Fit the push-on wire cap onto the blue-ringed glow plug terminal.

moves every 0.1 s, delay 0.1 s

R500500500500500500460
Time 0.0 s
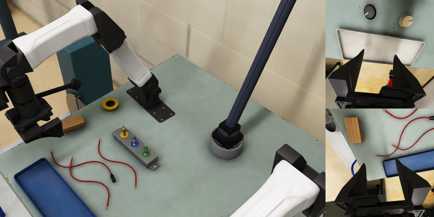C545 R428684408502600501563500422075 L522685293501600501563501422075

R504501498500505498460
R510503496500512495460
R518505492499520492480
R525508489499526488500
R528509488500531486500
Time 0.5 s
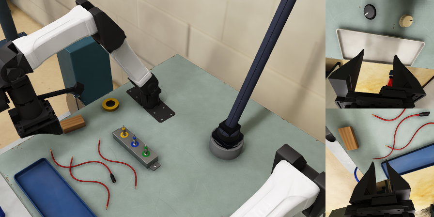C545 R434685405511599498542493409029 L522685293501600501563501422075

R528508487499532486500
R528507487499532486500
R528505486498532487500
R527503485498532488500
R527503485497532488500
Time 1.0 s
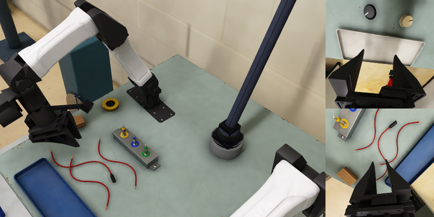C545 R448689398531594486487489401029 L522685293501600501563501422075

R527505485498532488500
R528506485498532488500
R528506485498531488500
R527505485497527489500
R523504487498522491500
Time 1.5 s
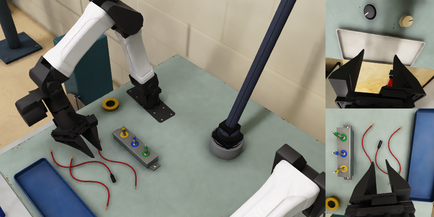C545 R461693391536586465437495422029 L522685293501600501563501422075

R519503490498517493500
R513501494499511495500
hold
R503499499499502499500
hold
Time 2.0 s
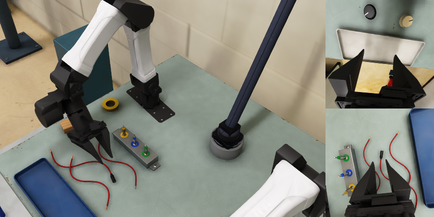C545 R466694388536584458425500434029 L522685293501600501563501422075

hold
R502501497499501500500
R503506495499504500500
R506513493499506500500
R507519493500508500500
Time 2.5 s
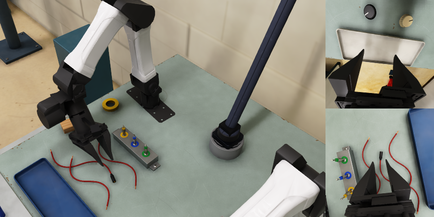C545 R466696387535583457422500437029 L522685293501600501563501422075

R507521493500508500500
R506520493501506501500
R505517494501504501500
R504515496
R504513500
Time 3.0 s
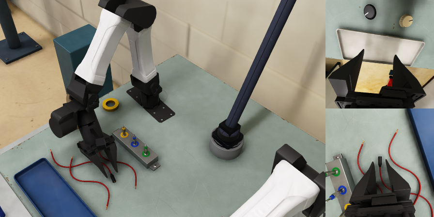C545 R469705383530583453416499445029 L522685293501600501563501422075

hold
hold
hold
R501506500501500499500
R500507498
R501509498501500498500
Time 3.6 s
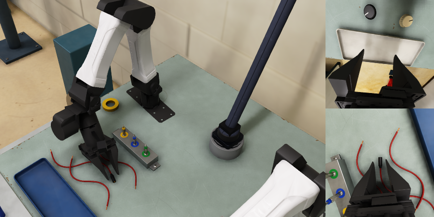C545 R469707383530583454416500445029 L522685293501600501563501422075

R500508498
R500507498501500499471
hold
R501507499
hold
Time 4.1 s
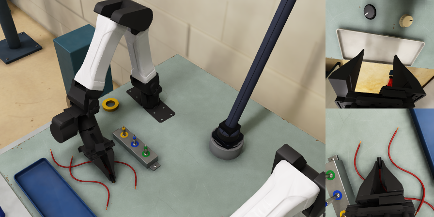C545 R469708383531583453416500446009 L522685293501600501563501422075

hold
hold
R504502505503497503500
R505497508504494507500
R507489511505490512500
R507481511504488515500
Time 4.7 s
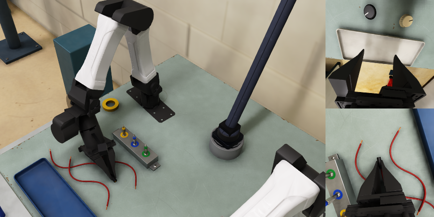C545 R471708385529586458419498441009 L522685293501600501563501422075

R505476510502487517500
R505475510502487517500
R505476510502487517500
R506477510502486517500
R506479511503486517500
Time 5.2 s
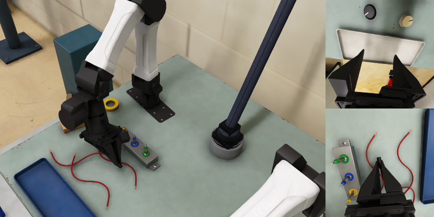C545 R473699390515593467434484427009 L522685293501600501563501422075

R506480511503486517500
R506482510503487516500
R505484509503487516500
R505485509503487516500
R505484509503487516500
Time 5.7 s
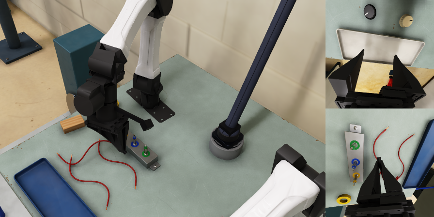C545 R477691395496597474457475413009 L522685293501600501563501422075

R506484509503487517500
R506484509503486517500
R505484510503486516500
R505484509503487516500
R505485509503487516500
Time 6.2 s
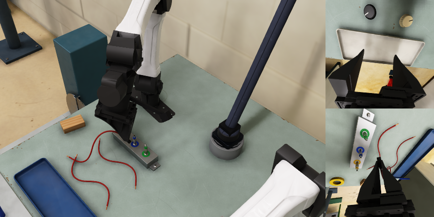C545 R479685400476594478484474405009 L522685293501600501563501422075

R506486509503487516500
R505489510503487516500
R506491509503486517500
R506495509503486517500
R506499511504487516500
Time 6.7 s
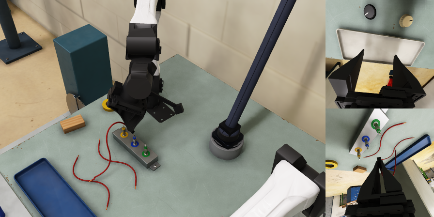C545 R483680405454586475515480403009 L522685293501600501563501422075

R505502514505487516500
R504503515506487517500
R503502514505488516500
R503502512504489514500
R502501509503491512500
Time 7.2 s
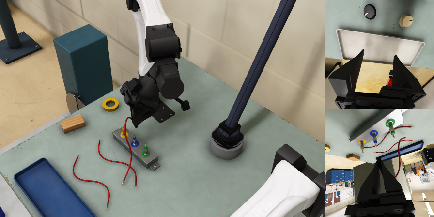C545 R486681410440574470538494408009 L522685293501600501563501422075

R501500506502494509500
R500500503501497506500
hold
hold
R498501502501500501500
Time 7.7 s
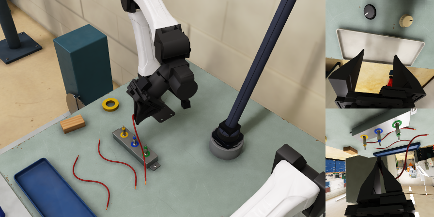C545 R487681412435569467545500411009 L522685293501600501563501422075

hold
hold
hold
hold
hold
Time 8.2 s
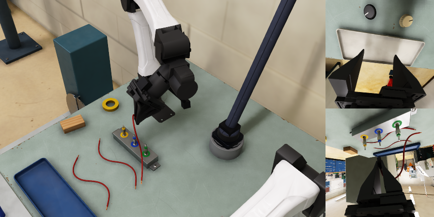C545 R487681412435569467545500411009 L522685293501600501563501422075

hold
hold
hold
hold
hold
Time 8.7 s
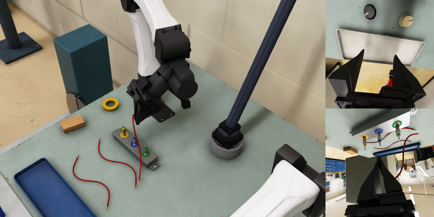C545 R487681412435569467545500411009 L522685293501600501563501422075

R497507500496500505500
R495513497491501510500
R494517496489501511500
R494516495489500509500
R496511496493500505500
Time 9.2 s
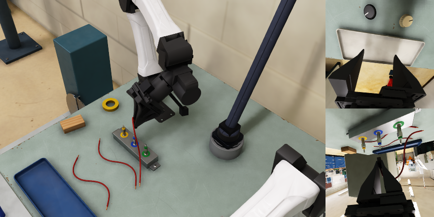C545 R485686412428558462544496410009 L522685293501600501563501422075

hold
R500500498498499501500
hold
hold
R499499499499500501500
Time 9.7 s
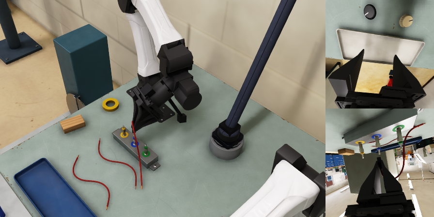C545 R485688411427554459545494411009 L522685293501600501563501422075

hold
hold
hold
R501499496498500501500
R502500494498500502500
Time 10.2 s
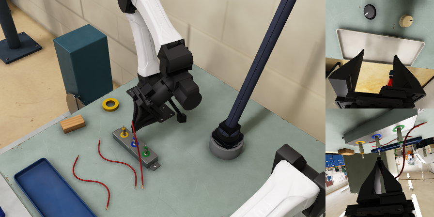C545 R485688411426554459545493411009 L522685293501600501563501422075

R501505495502500504500
R500509497505500505500
R500507497
R501504498502500501500
R501503499
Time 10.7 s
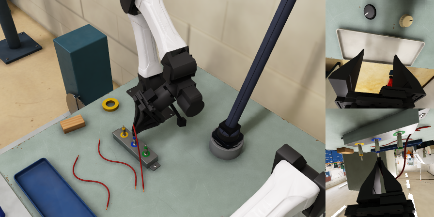C545 R485690410424552461545500411009 L522685293501600501563501422075

hold
hold
hold
R501506501498500497500
R502512504497500494500
R505519509500500491500
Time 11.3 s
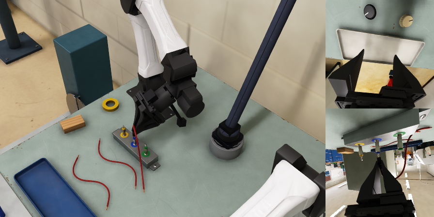C545 R485690410424552461545499411009 L522685293501600501563501422075

R507527515506501490500
R509532521511501489500
R511538527516501487500
R513545533520502485500
R515550540524502483500
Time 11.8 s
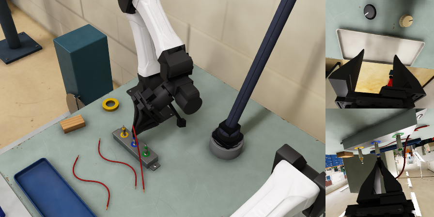C545 R485692410427553457546492411009 L522685293501600501563501422075

R518553547527502481500
R520558553531503479500
R520557553
R520555551
R516546542525503483500
R512536531519502487500
R508525521514502491500
R504514513508501495500
R501502504503501498500
R498492497498501502500
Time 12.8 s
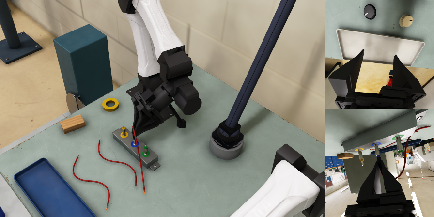C545 R485692410426552458545492411009 L522685293501600501563501422075

R498491495
R499491495498500501500
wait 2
R499496498498500501500
R500500500500500500521
R499501501
hold
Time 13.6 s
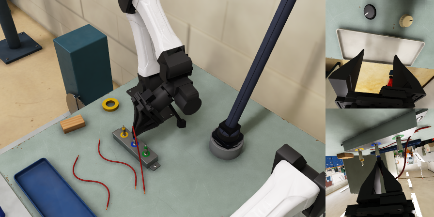C545 R485692410426553458545492411011 L522685293501600501563501422075

hold
R499500501
R504496504500498501500
R510490507500495501500
R519479508499488500500
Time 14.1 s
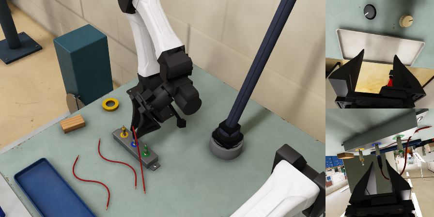C545 R485692411426553457546492412030 L522685293501600501563501422075

R524468509498483499500
R525459510498479499500
R521458509499480500500
R512470506500487500500
R504485503500494501500
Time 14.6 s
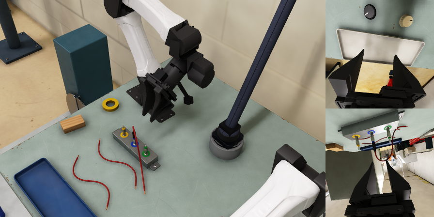C545 R497677416443553437570492429030 L522685293501600501563501422075

R501495501
hold
hold
hold
hold
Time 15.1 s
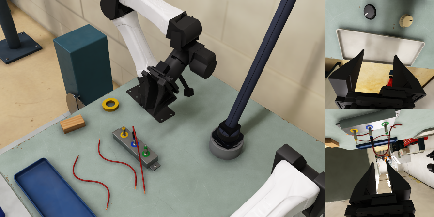C545 R497675416444553436572493431030 L522685293501600501563501422075

hold
hold
hold
hold
hold
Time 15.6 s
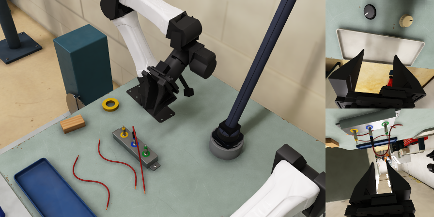C545 R497675416444553436572493431030 L522685293501600501563501422075

done
